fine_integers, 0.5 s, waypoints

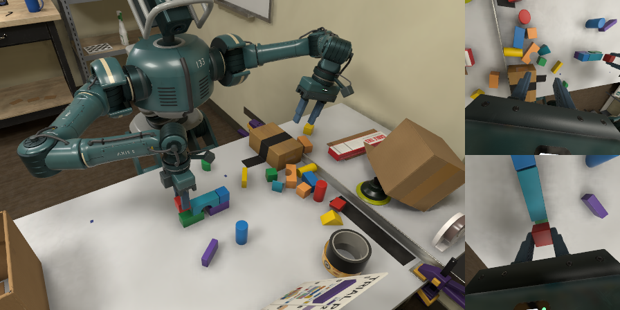R 412 -159 100, 0 0 -100, 100 0 0, 33. L 432 242 242, -6 -30 -95, -17 -94 31, 45. Base. Camera 999 -353 744, -67 41 -63, 52 85 0
41196,-15865,10048,22207,22185,-27,3307,43152,24174,24170,28182,-2601,-447,4509,0,0,0

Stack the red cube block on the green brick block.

41103,-15460,6409,22169,22149,67,31,43170,24166,24186,28182,-2602,-447,4509,-10,0,0
